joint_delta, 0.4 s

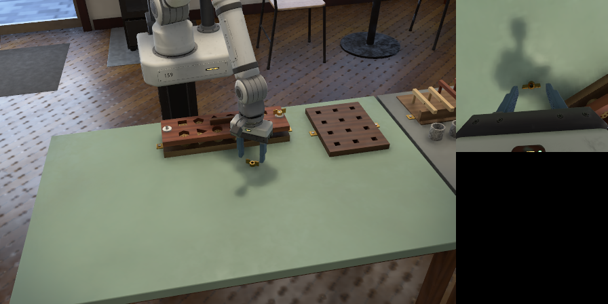R joints -15 48 100 0 31 53, 591 143 819, 0 0 -100, -61 -79 0, 56. Torso joints 531. Base. Camera 1583 -120 1642, -77 15 -62, 22 97 -4

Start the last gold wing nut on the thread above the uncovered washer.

R500526493506483487500 B500500500
